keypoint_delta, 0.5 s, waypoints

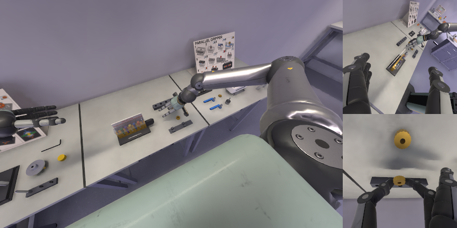R 11 597 484, -32 86 40, -78 0 -62, 22, tips 0 -22 145, 23 91 138, 0 18 146, -23 90 139. L -421 344 230, 62 52 58, 78 -39 -49, 126, tips 0 76 145, 23 -74 147, 0 -74 147, -23 -74 147. Base. Camera 653, 0 82 58, 100 0 0

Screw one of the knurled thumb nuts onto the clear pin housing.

R416421435480500485506500500t500505498i500492504m500491497r500496502 L499500500500501500500501500 B500500500
